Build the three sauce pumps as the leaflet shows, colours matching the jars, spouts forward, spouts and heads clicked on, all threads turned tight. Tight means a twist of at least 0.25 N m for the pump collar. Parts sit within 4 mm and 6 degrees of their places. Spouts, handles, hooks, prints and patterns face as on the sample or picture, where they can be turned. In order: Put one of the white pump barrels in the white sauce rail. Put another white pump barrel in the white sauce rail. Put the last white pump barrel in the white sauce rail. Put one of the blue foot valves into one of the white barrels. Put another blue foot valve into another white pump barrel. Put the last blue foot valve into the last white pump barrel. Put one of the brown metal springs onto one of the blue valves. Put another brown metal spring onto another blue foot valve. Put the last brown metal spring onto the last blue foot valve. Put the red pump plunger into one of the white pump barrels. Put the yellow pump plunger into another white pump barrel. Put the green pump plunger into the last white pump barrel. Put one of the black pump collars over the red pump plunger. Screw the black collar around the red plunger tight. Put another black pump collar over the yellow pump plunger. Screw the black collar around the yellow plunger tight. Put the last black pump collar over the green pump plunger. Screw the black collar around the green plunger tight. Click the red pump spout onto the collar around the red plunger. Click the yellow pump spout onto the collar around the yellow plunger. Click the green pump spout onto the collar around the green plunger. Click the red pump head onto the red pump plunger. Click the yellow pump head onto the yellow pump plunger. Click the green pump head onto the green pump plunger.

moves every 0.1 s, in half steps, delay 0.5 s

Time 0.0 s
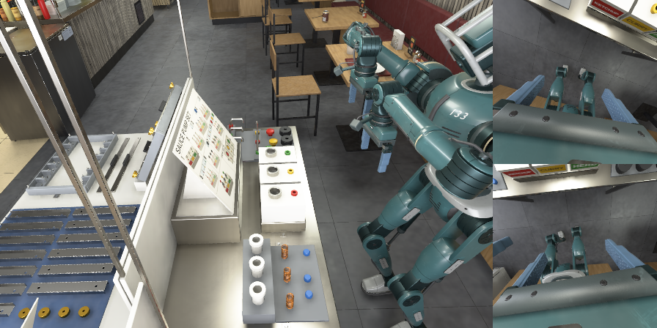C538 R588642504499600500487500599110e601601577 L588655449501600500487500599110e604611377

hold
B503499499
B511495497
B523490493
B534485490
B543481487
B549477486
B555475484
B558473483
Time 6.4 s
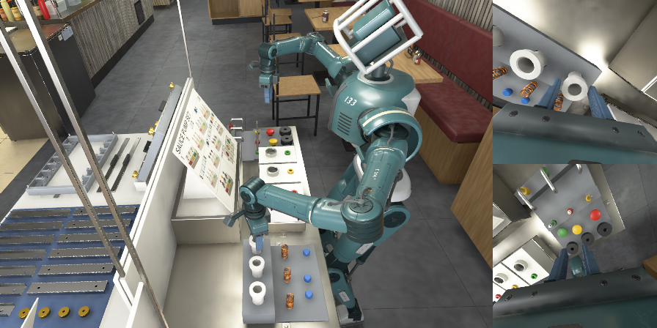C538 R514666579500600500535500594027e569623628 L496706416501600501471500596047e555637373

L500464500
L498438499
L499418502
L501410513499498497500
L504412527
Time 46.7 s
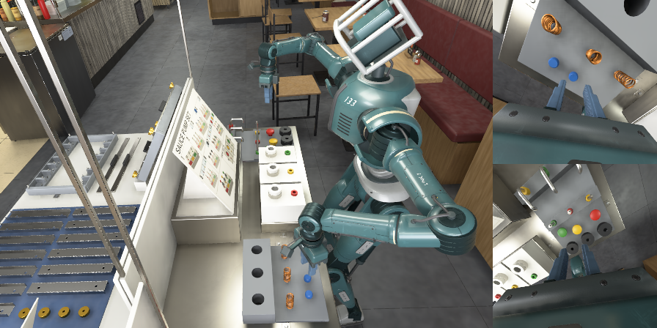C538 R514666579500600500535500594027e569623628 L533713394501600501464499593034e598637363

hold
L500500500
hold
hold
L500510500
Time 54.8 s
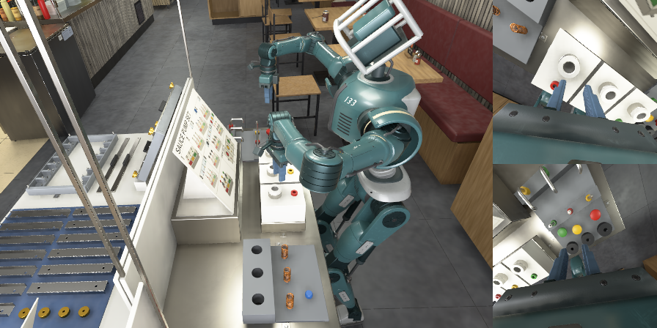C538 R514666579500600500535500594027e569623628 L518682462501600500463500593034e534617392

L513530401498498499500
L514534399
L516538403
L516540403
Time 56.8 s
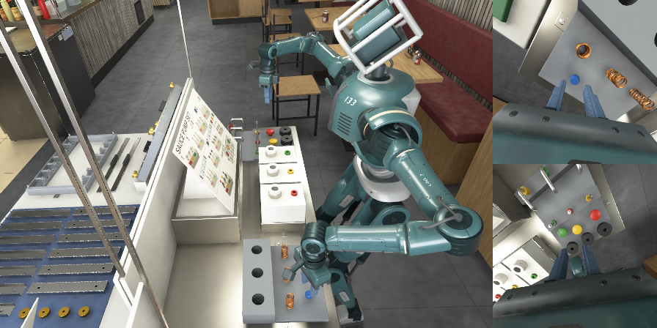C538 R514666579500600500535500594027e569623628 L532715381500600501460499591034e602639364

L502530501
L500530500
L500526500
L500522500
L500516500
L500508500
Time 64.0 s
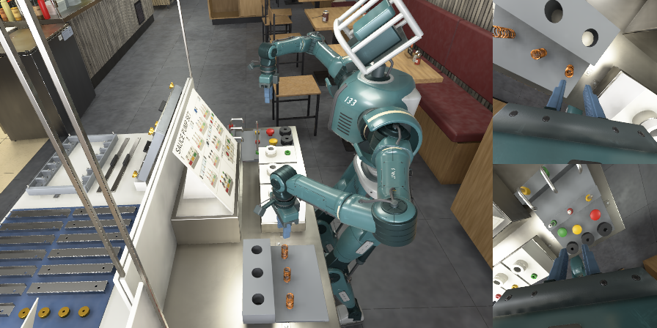C538 R514666579500600500535500594027e569623628 L518703418501600501470499595034e570633366

hold
hold
L500510500
L501520498e494498501
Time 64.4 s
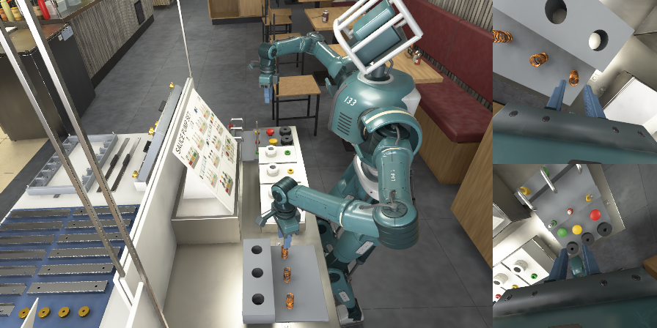C538 R514666579500600500535500594027e569623628 L518708416501600500471500596034e570634366

L501528498e492500502
L501530498e492502502
L501528498
L501520498
L501514498
L500510500
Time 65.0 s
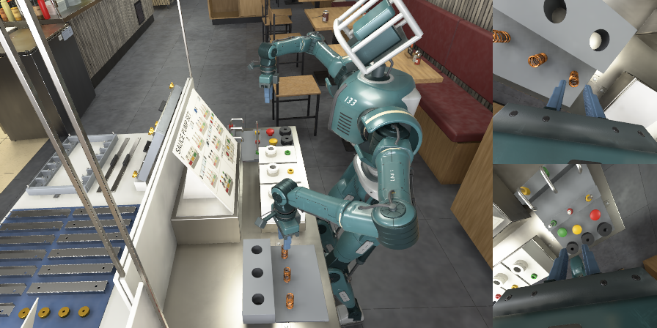C538 R514666579500600500535500594027e569622628 L518710416501600500470500596034e569634366

hold
hold
L500500500500500500466
hold
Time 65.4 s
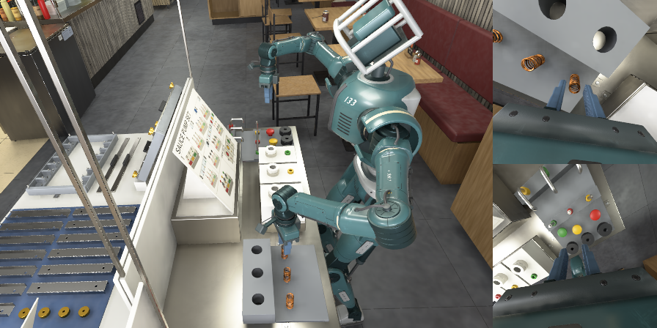C538 R514666579500600500535500594027e569623628 L518715416501600500470500596034e568635367

hold
hold
hold
hold
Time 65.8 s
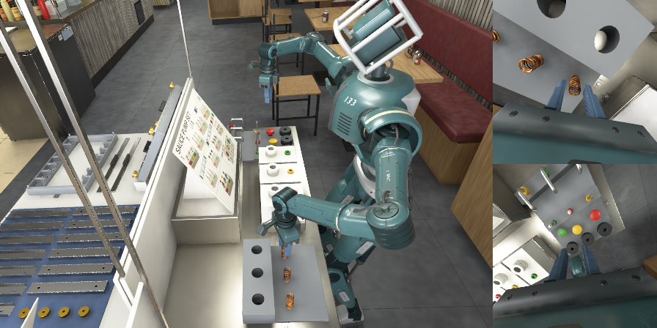C538 R514666579500600500535500594027e569623628 L518717416501600500470500595034e568635367

L500496500
L500484500
L499466502
L500444507
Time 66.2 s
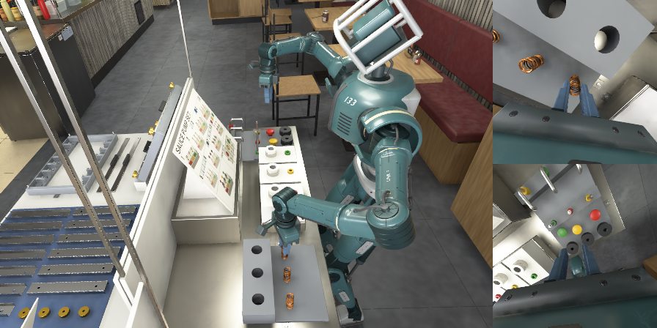C538 R514666579500600500535500594027e569623628 L518717416501600500470500595019e568635367

L499426516
L498416535
L498418554
L499418564
L498418568e446462527
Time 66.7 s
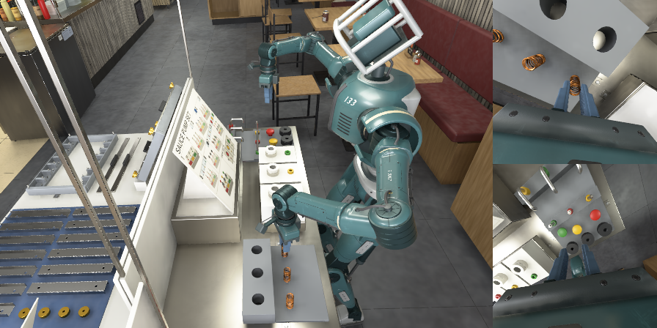C538 R514666579500600500535500594027e569623628 L518712416501600500470500596019e570634366

L497422573
L497430580
L498444590
L496458596
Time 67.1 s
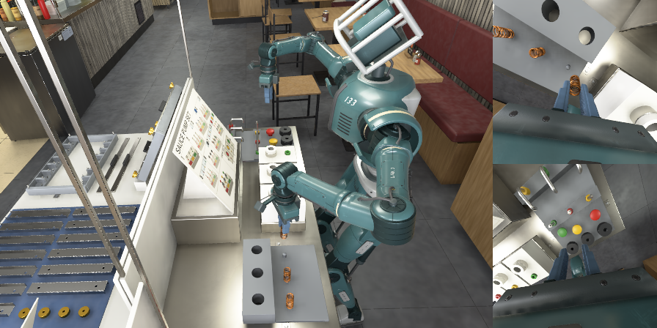C538 R514666579500600500535500594027e569623628 L518694425501600500471500596019e564630368

L496474603e425462570
L497488606e428466580
L498496609e431474586
L498500609e436482592
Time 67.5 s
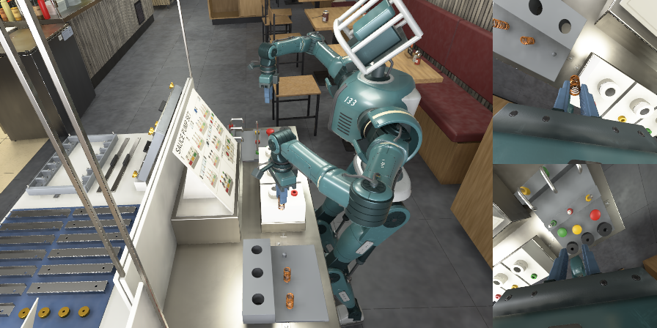C538 R514666579500600500535500594027e569623628 L517679439501600500471500596019e554623374

L499500607e445484593
L499500607
L496498608
L496500608
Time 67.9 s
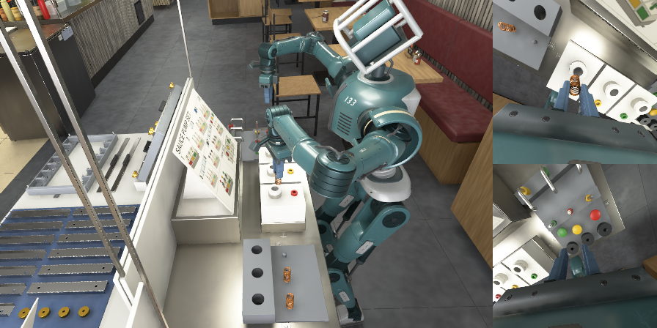C538 R514666579500600500535500594027e569623628 L516673463501600499471501596019e534614394

L497500606
L499500603e485496598
L498506590e493498587
L497512573
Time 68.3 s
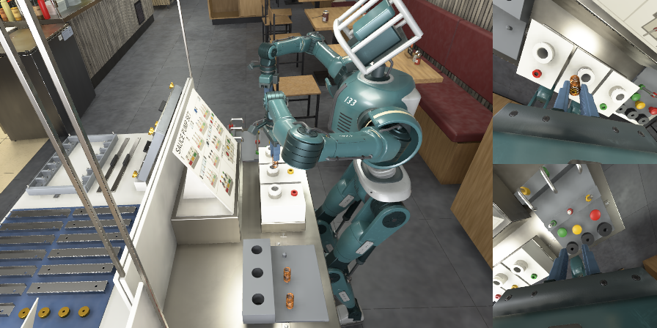C538 R514666579500600500535500594027e569623628 L515673487501600499471501596019e522611416

L498516547
L497516522
L498510506
L500504500
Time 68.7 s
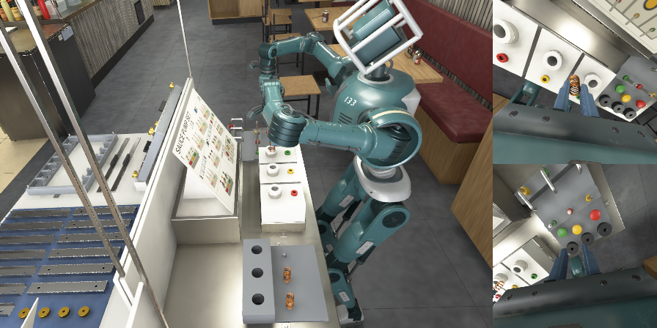C538 R514666579500600500535500594027e569623628 L514673507502600499471501596019e518611433

hold
hold
hold
hold
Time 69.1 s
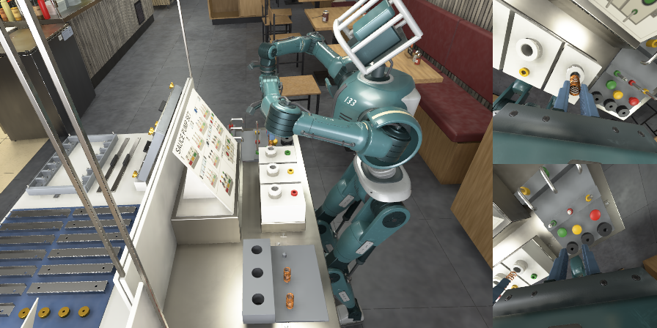C538 R514666579500600500535500594027e569623628 L514676518501600499471501596019e518613444

L500510500
L503518499
L503524499
L500524500
L500532500
L500540500
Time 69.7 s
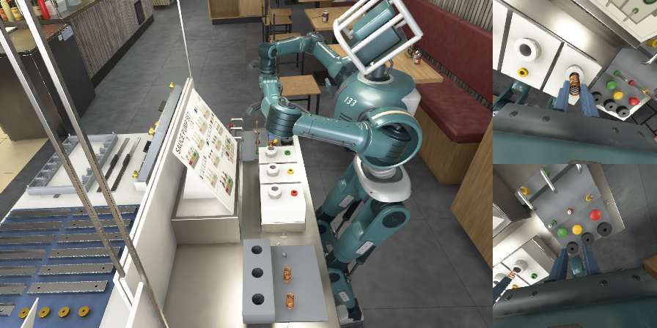C538 R514666579500600500535500594027e569623628 L514676518501600500471501596019e517613444

L500534500
L500522500
L500512500
hold
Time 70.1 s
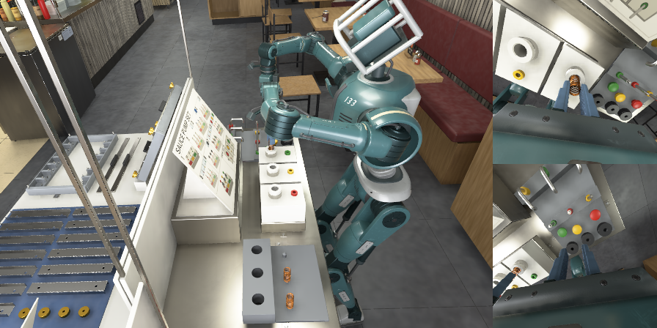C538 R514666579500600500535500594027e569623628 L514683518501600499471501596019e517616444

hold
hold
L500500500500500500516
hold
